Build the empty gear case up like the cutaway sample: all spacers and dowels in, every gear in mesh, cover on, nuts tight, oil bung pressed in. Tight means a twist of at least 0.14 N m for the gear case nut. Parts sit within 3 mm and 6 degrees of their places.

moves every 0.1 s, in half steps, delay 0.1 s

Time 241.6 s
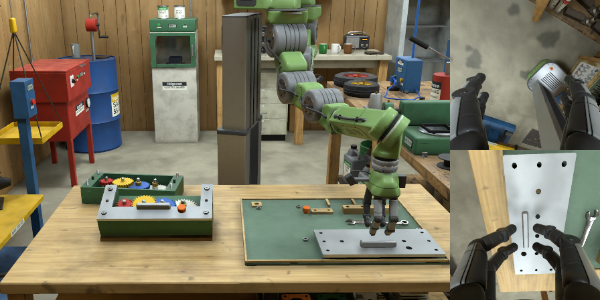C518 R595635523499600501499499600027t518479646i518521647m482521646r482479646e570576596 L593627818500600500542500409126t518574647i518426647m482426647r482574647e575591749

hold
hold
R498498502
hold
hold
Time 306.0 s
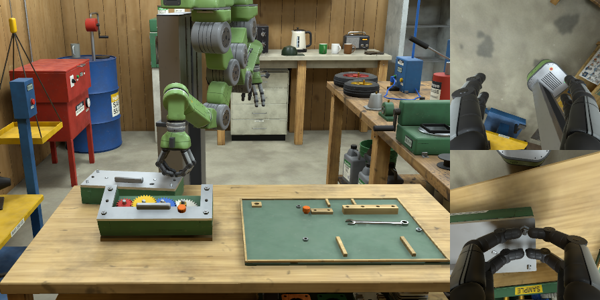C518 R460639618496599489596500473008t519488630i518512630m482509630r482491630e490608689 L532627845500600500541500409126t518574647i518426647m482426647r482574647e515591775

R487504512500610500500e500490504 Le500500500
R489504513500610500500m500501500
R494504515500610500500i500499499
R496504517500610500500
R500502516500602500500i500499500
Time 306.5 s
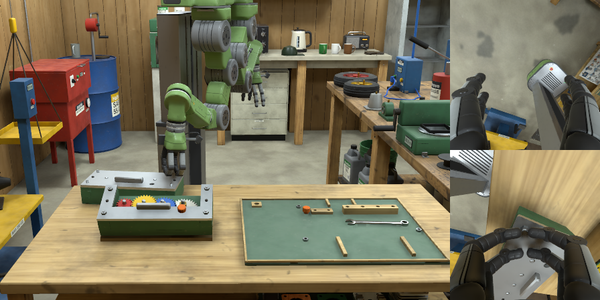C518 R457639621489599497524500403009t519488631i518512630m482510630r482490630e489608688 L532627845500600500541500409126t518574647i518426647m482426647r482574647e515591775

R501502510500564502500i500499500
Rt500499500i500500501
Ri500501500m500501500r500498500
Rt500498500i500502500m500502500r500497500
Rt500497500i500503500m500503500r500496500
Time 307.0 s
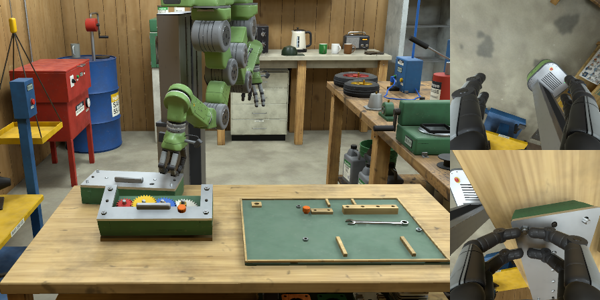C518 R457639623488599503476499403011t519487631i518513631m482511630r482489630e489607688 L532627845500600500542500409126t518574647i518426647m482426647r482574647e515591775

Rt500494500i500506500m500507500r500494500
Rt500496500
Ri500503500
hold
Rr500499501
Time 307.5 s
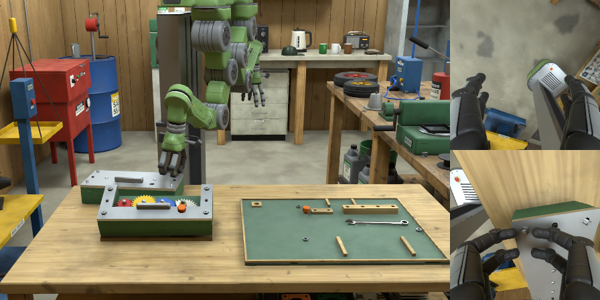C518 R457640623488599503476500403022t519481631i518519631m482518630r482482630e489607688 L532627845500600500542500409126t518574647i518426647m482426647r482574647e515591775

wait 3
R499500494502464500500
R499500490502432500500t500503500i500497500m500498500r500503500
R499500492500450498500t500506500i500495500m500495500r500505500
Ri500495500r500505500
Rt500504500i500495500m500495501r500505500e505478511
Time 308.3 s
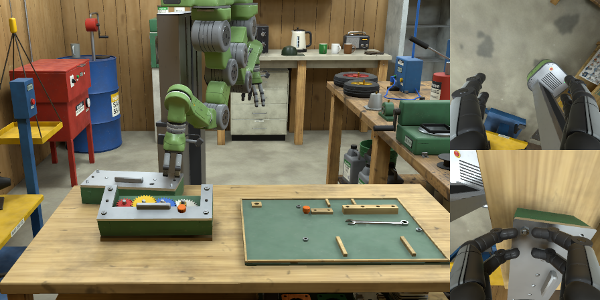C518 R457640622488599499509500400014t519485631i518516631m482515630r482485631e489607688 L532627845500600500542500409126t518574647i518426647m482426647r482574647e515591775

Rt500503500i500495500m500495500r500506500
Rt500498500i500495500m500495500r500506500e505478511
Ri500500499m500495500r500506500e505478511
Ri500501499m500495500r500505499
Rt500501499i500499499m500498499r500501499
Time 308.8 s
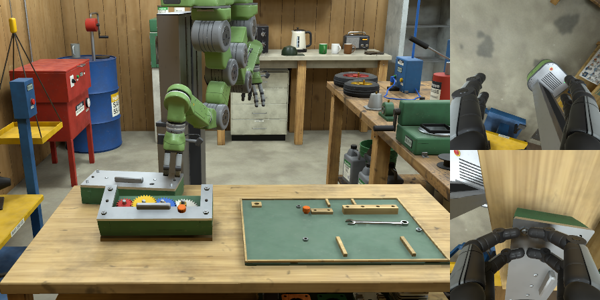C518 R457640622488599499509500400011t519485631i518512631m482508631r482493631e489607688 L532627845500600500542500409126t518574647i518426647m482426647r482574647e515591775

Rt500509495i500487493m500490492r500511492
Rt500517490i500476485m500479484r500521483
Rt500516490i500475482m500478483r500523482
R500500502500502500500t500516489i500474481
R500500504500522500500t500517489i500473480m500477483r500524482
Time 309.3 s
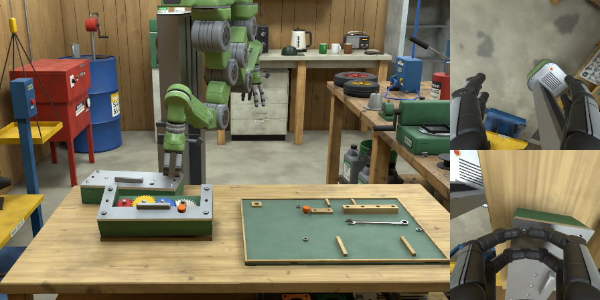C518 R457640622488599499508500400007t519488630i518511630m482506628r482495629e489607688 L532627845500600500542500409126t518574647i518426647m482426647r482574647e515591775

R501500508500542500500t500518488i500472479m500476482r500524481
R501502508500550500500t500518487i500471478m500476481r500525480
R501502508500552500500i500471477m500475480r500525479
R503502508500552500500t499519486i500470476m500475479r500526478
R503502508500552500500
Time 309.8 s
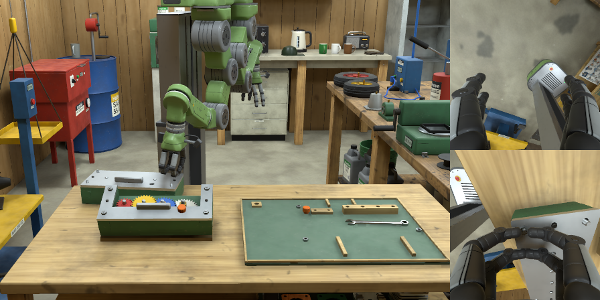C518 R457640624489599504468500405007t520488630i518511631m482506629r482496629e489606688 L532627845500600500542500409126t518574647i518426647m482426647r482574647e515591775

R505502507500550502500t499520485i500469474m500474478r500526477
R505502507500550502500
R505502505500546500500
R505502505500542500500
R505502505500540500500
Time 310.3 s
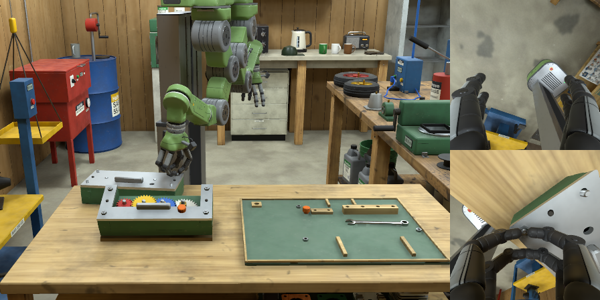C518 R458639625491599508429500429007t518488630i518511631m482506629r482496629e489602688 L532627845500600500542500409126t518574647i518426647m482426647r482574647e515591775

R505502505502538500500
R504502504502538500500
R504502504500540500500
R504502504500540500500e502486504 Le500502500
R504502504500536500500
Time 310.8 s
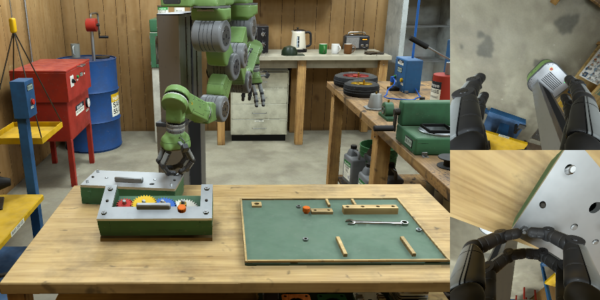C518 R459639626495599511409500459008t518488631i518512631m482506629r482496629e489598688 L532627845500600500542500409126t518574647i518426647m482426647r482574647e515591775

R504502504500524500500
Rt501516490i500474481m500479485r500521484
Rt500506497i500490495m500492496r500508496
R500504500t500499500i500500501m500499500r500501500
Ri500501500m500501500r500499500
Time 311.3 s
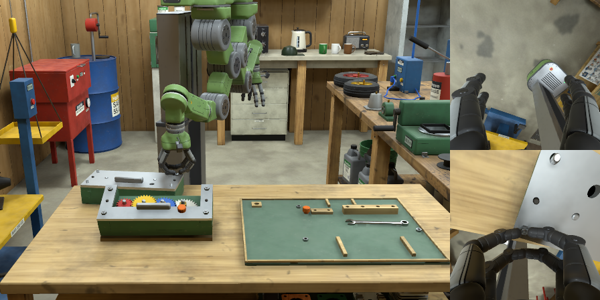C518 R460639627497599511404500472008t518488631i518512632m482506630r482495630e489598688 L532627845500600500542500409126t518574647i518426647m482426647r482574647e515591775

Rt500498499i500502500m500501499r500499499
Rt500497500i500503500m500502499r500498499
Rt500494500i500506500m500507500r500494500
Rt500494500i500509499m500510500r500489500
Rt501497500i500507499m500508501
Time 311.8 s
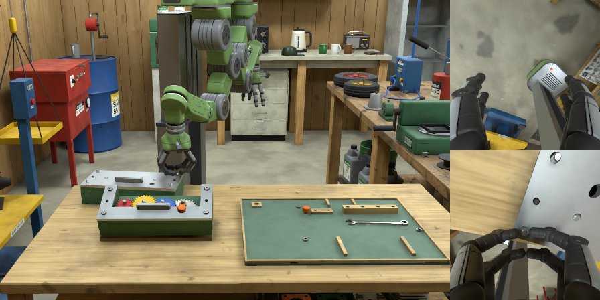C518 R460640627497599512404500473015t518484631i518515631m482510629r482492630e489598688 L532627845500600500542500409126t518574647i518426647m482426647r482574647e515591775

Ri500502500m500505501r500493501
Rt500501500i500498500
Rt500501500
hold
hold
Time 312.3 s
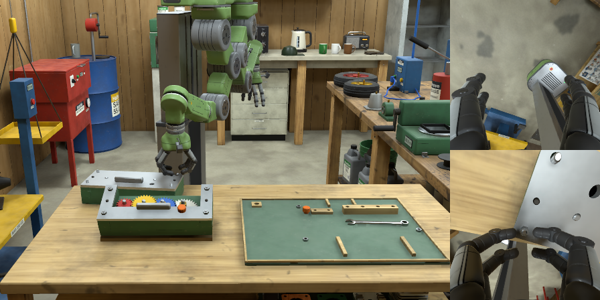C518 R460640627497599512404500473021t518481631i518519631m482518630r482482631e489598688 L532627845500600500542500409126t518574647i518426647m482426647r482574647e515591775

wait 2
R504490498500490500500
R509480493500482500500
R511476489500478500500
R509478489500478500500
R511486489500476500500
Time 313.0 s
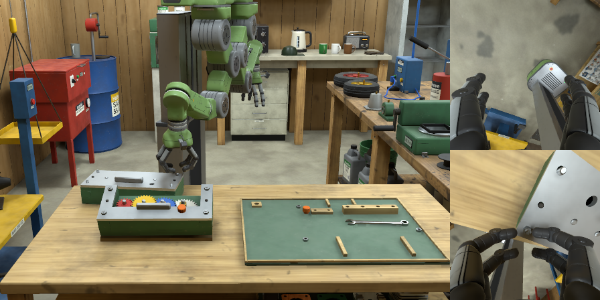C518 R462636625495599511408500460021t518481631i518518631m482518630r482482631e489595687 L532627845500600500542500409126t518574647i518426647m482426647r482574647e515591775

R513494486500472500500
R512498484500470500500
R513500486500470500500
R515500486500472500500
R515500486500472500500
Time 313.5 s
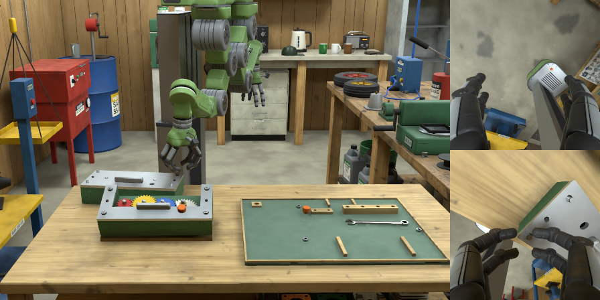C518 R465635621492599510422500437021t518481631i518518631m482518630r482482631e488594686 L532627845500600500542500409126t518574647i518426647m482426647r482574647e515591775

R515500486500470500500
R515500486500470498500
R515498486500472498500
R515498486500472500500
R515500486498472500500
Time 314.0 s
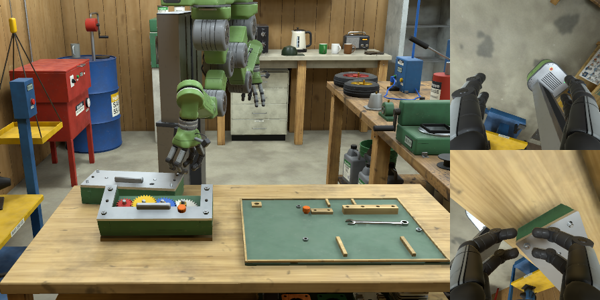C518 R469634617490599508443501418021t518481631i518518631m482518630r482482631e488594685 L532627845500600500542500409126t518574647i518426647m482426647r482574647e515591775

R515500486498472500500
R516500486500472500500
R516500486500470500500
R516500484500470500500
R516500486500472500500
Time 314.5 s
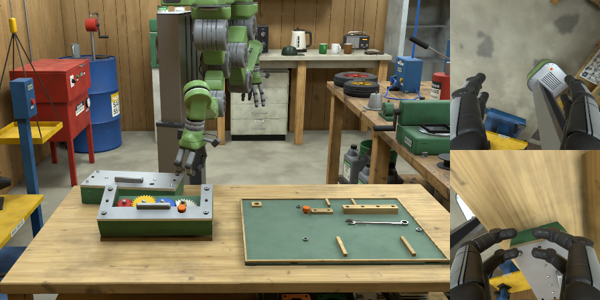C518 R473635613488599504468500405021t518481631i518518631m482518630r482482631e488595683 L532627845500600500542500409126t518574647i518426647m482426647r482574647e515591775

R516500486500472500500
R516500486500470498500
R516500486500470498500
R516500486500472500500
R518500486500472500500
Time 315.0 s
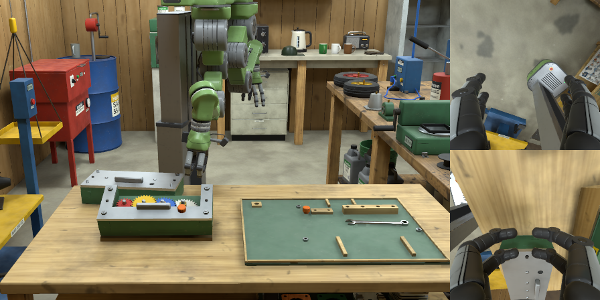C518 R477635609488599501492500400021t518481631i518518631m482518630r482482631e488595682 L532627845500600500542500409126t518574647i518426647m482426647r482574647e515591775

R517498488498470500500
R517500488500470500500
R516500486500472498500
R516500486500472498500
R519500488500472500500
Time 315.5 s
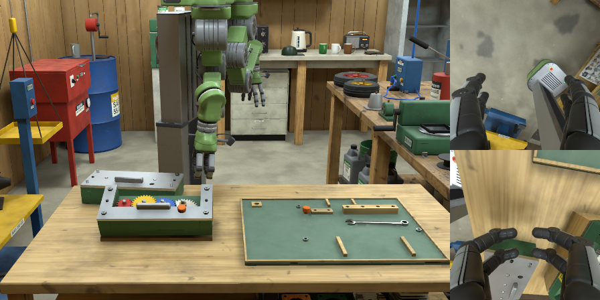C518 R482635605488599498520500402021t518481631i518518631m482518630r482482631e488595680 L532627845500600500542500409126t518574647i518426647m482426647r482574647e515591775

R519500488500472500500
R518500486500470500500
R518500486498470500500
R518500486498472498500
R519500488500472498500
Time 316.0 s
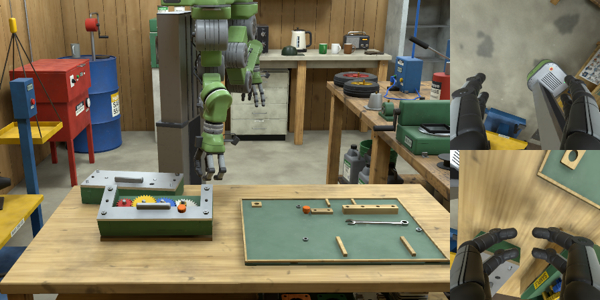C518 R488635601489599494549500413021t518481631i518518631m482518630r482482631e489595677 L532627845500600500542500409126t518574647i518426647m482426647r482574647e515591775

R519500488500470500500
R516498486500470500500
R517500488500472500500
R519500488500472500500
R519500488500472500500
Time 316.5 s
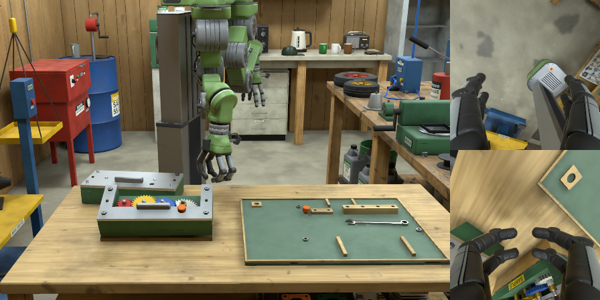C518 R492635597491599492569501428021t518481631i518518631m482518630r482482631e489594675 L532627845500600500542500409126t518574647i518426647m482426647r482574647e515591775

R518500486498472498500
R518500486498470498500
R519500488500470500500
R519500488500472500500
R519500488500472500500
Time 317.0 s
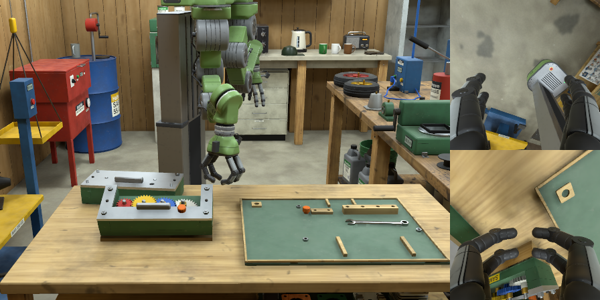C518 R498636593494599490586500450021t518481631i518518631m482518630r482482631e490594673 L532627845500600500542500409126t518574647i518426647m482426647r482574647e515591775

R519500488500470500500
R517500488500470500500
R517500488500472498500
R519500490500472498500
R517500490498472500500
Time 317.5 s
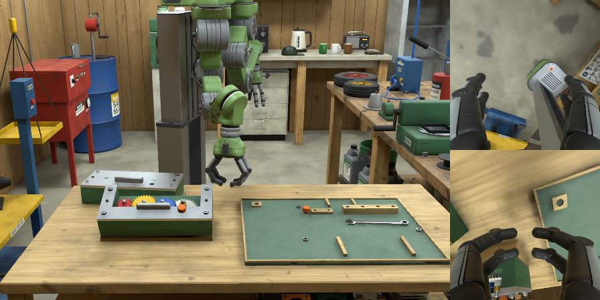C518 R504636589497599489597500478021t518481631i518518631m482518630r482482631e491593669 L532627845500600500542500409126t518574647i518426647m482426647r482574647e515591775

R517500490498470500500
R517500492500470500500
R517500494500472500500
R516500498500472498500
R514502500500472500500
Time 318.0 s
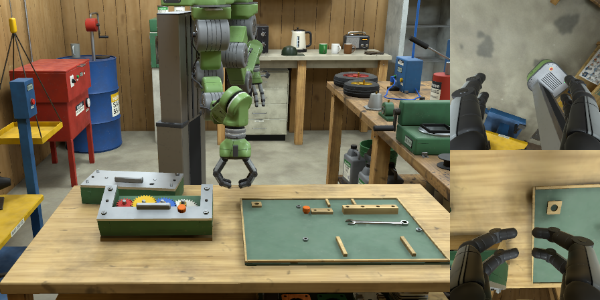C518 R509636587500599488600500506021t518481631i518518631m482518630r482482631e492593667 L532627845500600500542500409126t518574647i518426647m482426647r482574647e515591775

R514500500500472500500
R516500500500470498500
R514500500500470500500
R514500500500472500500
R512500503500474500500
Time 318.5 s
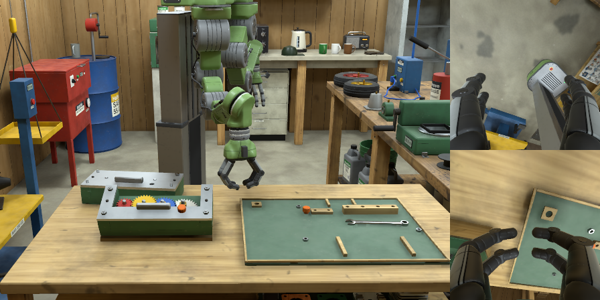C518 R513637587503599489595500530021t518481631i518518631m482518630r482482631e492592666 L532627845500600500542500409126t518574647i518426647m482426647r482574647e515591775

R506500503500484500500
hold
hold
R506500503500488500500
R513500505500474500500
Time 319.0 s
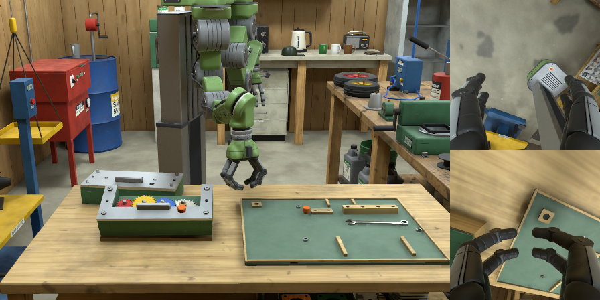C518 R515637587505599489590500543021t518481631i518518631m482518630r482482631e493592666 L532627845500600500542500409126t518574647i518426647m482426647r482574647e515591775

R515500504500470498500
R512502503500472498500
R512502503500472500500
R515500504500470500500
R515500504500470500500
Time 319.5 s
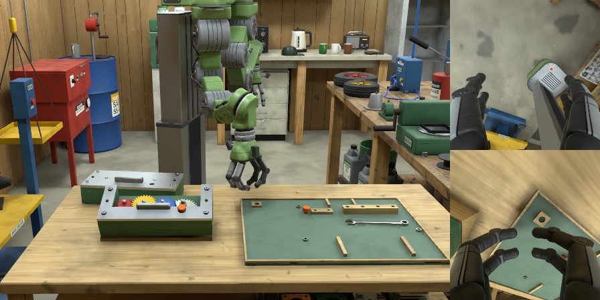C518 R518637588508599491577500564021t518481631i518518631m482518630r482482631e493591666 L532627845500600500542500409126t518574647i518426647m482426647r482574647e515591775

R513500505498472500500
R513500505498472500500
R513502505500472500500
R512502503500470500500
R513502505500470500500
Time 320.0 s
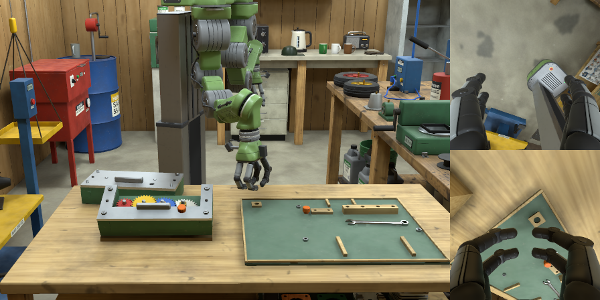C518 R523638589510599493554500584021t518481631i518518631m482518630r482482631e494590665 L532627845500600500542500409126t518574647i518426647m482426647r482574647e515591775

R513500505500472498500
R513500505500472498500
R513500505500470500500
R513502505500470500500
R512502503500472500500
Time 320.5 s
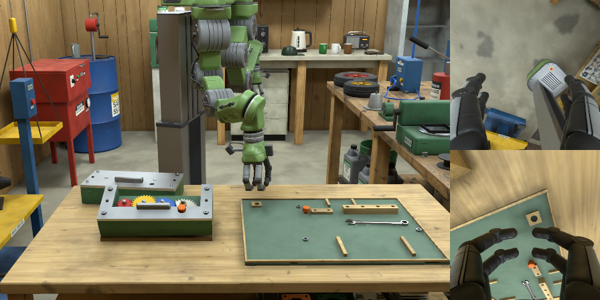C518 R526638590512599496527500596021t518481631i518518631m482518630r482482631e495589664 L532627845500600500542500409126t518574647i518426647m482426647r482574647e515591775

R512500503500472500500
R513500505500472500500
R513502505500472500500
R513502505500470500500
R513500505500470500500
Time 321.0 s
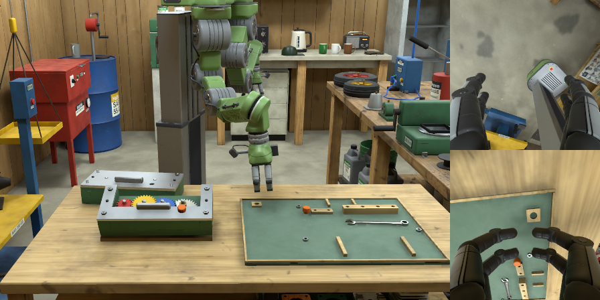C518 R530639591512599500500500600021t518481631i518518631m482518630r482482631e496588662 L532627845500600500542500409126t518574647i518426647m482426647r482574647e515591775

R513502505500472500500
R512502503500472500500
R512502503500470498500
R512500503500472498500
R513500505500472500500
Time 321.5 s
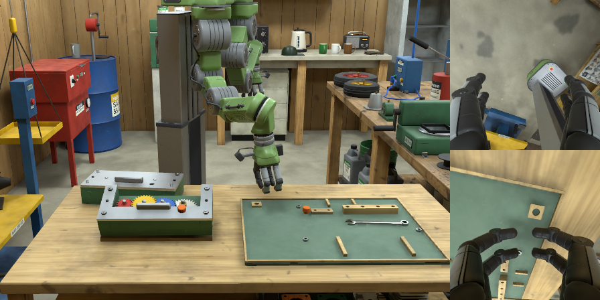C518 R534640591512599503475500597021t518481631i518518631m482518630r482482631e498587660 L532627845500600500542500409126t518574647i518426647m482426647r482574647e515591775

R513500505500472500500
R513502505500472500500
R513502505500470500500e507488495
R511502505500470500500e505488495
R510500503500472500500e505490495 Le500502500
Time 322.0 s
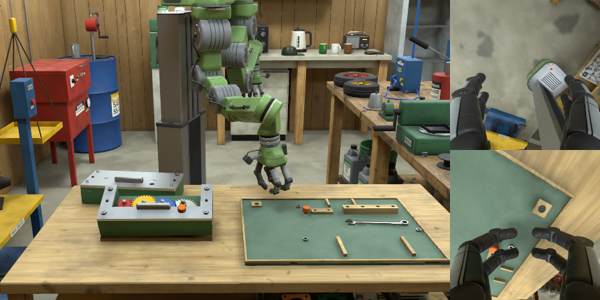C518 R537641592510599506449500586021t518481631i518518631m482518630r482482631e500584658 L532627845500600500541500409126t518574647i518426647m482426647r482574647e515591775

R510502503500472500500
R513502505500472498500
R513502505500472498500
R510500503498470500500
R510500503498470500500
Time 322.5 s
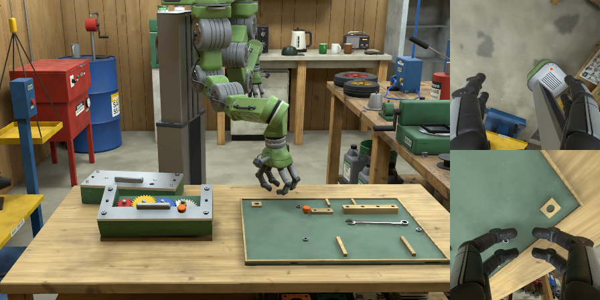C518 R541641593509599509428500569021t518481631i518518631m482518630r482482631e502582657 L533627845500600500542500409126t518574647i518426647m482426647r482574647e515591775

R511502505500472500500
R513502505500472500500
R513502505500472500500
R510502503500472500500
R510500503500470500500
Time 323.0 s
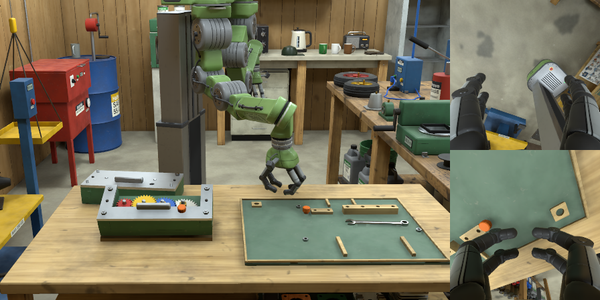C518 R545642594505599511410500544021t518481631i518518631m482518630r482482631e505581654 L532627845500600500542500409126t518574647i518426647m482426647r482574647e515591775

R511500505500470498500
R511502505500472498500
R510502503500472500500
R510502503500470500500
R510502503500470500500
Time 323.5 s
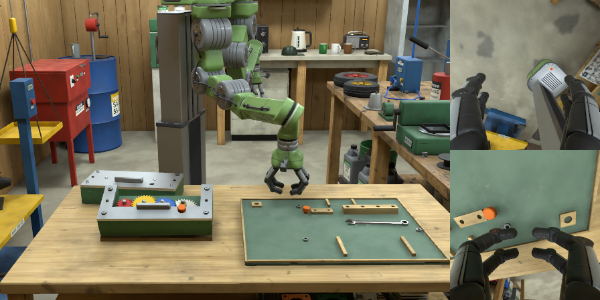C518 R547643594502599512402500520021t518481631i518518631m482518630r482482631e507579653 L532627845500600500542500409126t518574647i518426647m482426647r482574647e515591775

R509502505500472500500
R509502505500472500500
R510500503500472500500
R510500503500472498500
R508502503500472498500
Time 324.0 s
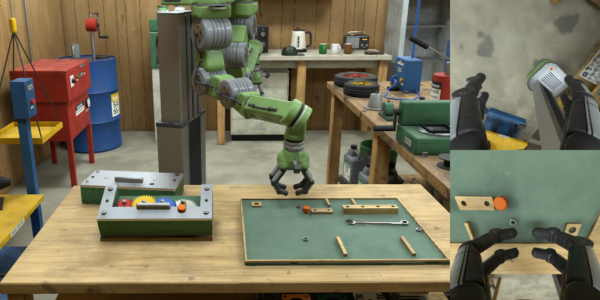C518 R551644595499599513401500490021t518481631i518518631m482518630r482482631e510578652 L533627845500600500542500409126t518574647i518426647m482426647r482574647e515591775

R508502503498470500500
R510500503498468500500
R511502505500468500500e510506499
R508502503500472500500
R504500504500484500500
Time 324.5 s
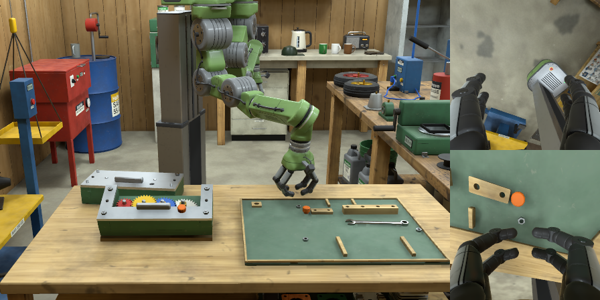C518 R553645596495599511407500464021t518481631i518518631m482518630r482482631e512578651 L533627845500600500542500409126t518574647i518426647m482426647r482574647e515591775

R500498502500494500500
hold
hold
hold
R498516500
R498534500500498498500
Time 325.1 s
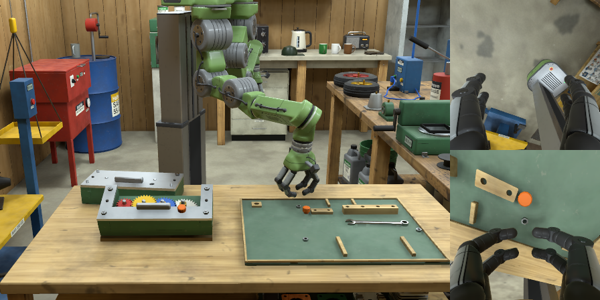C518 R554645596494599511410500456021t518481631i518518631m482518630r482482631e512578651 L533627845500600500542500409126t518574647i518426647m482426647r482574647e515591775

R498538502
R498532502t500503500i500497500m500497500r500503500
R498524502t500505500i500495500m500495500r500505500
R498516500i500495500r500505500
R498508500t500504500i500495500m500495500r500505500
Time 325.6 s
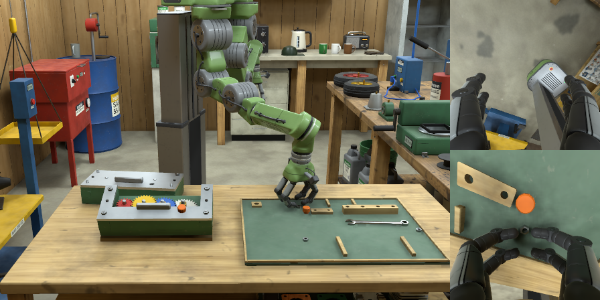C518 R554654596495599511410500456014t518485631i518515631m482515630r482485631e512582651 L533627845500600500542500409126t518574647i518426647m482426647r482574647e515591775

R498502502t500503500i500495500m500495500r500505500
Rt500498500i500501500m500495500r500505499
Ri500501500m500495500r500505500
Rm500495500r500505500
Rt500500501m500498500r500502500
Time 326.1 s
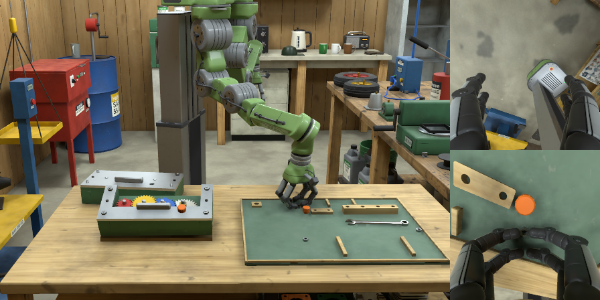C518 R554655596495599511410500456012t518486630i518513630m482508631r482492631e512582651 L533627845500600500542500409126t518574647i518426647m482426647r482574647e515591775

Rt500502500i500497499m500498498r500502498
Rt500504498i500494497m500495496r500505496
R498494502t500505498i500492496m500493495r500507495
R498486500m500494496r500506496
R498476500t500506498i500493497m500493496r500507496
R498472502i500492497m500493497
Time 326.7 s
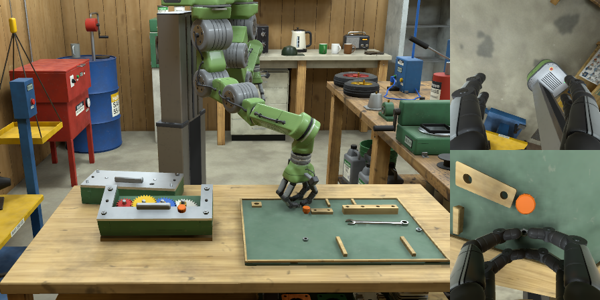C518 R554653596495599511410500456008t518487630i518511629m482506629r482494629e512581651 L533627845500600500542500409126t518574647i518426647m482426647r482574647e515591775

R498482502
hold
hold
R472490503500504500500
R442482505500510500500
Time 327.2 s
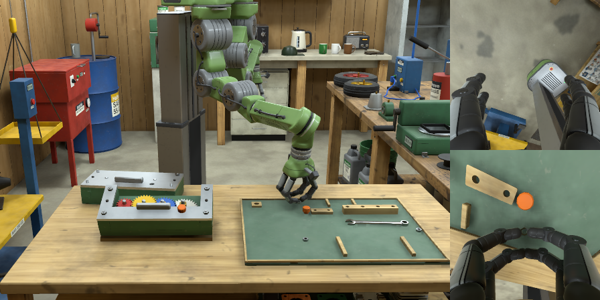C518 R553650596495599511410500456007t518488630i518511630m482506629r482494629e511580652 L533627845500600500542500409126t518574647i518426647m482426647r482574647e515591775

R416476508500516500500
R401472512500518502500e450506536
R395472512500520502500e452514538
R395474512502520502500e456522535 Le500498500
R394476510502520502500
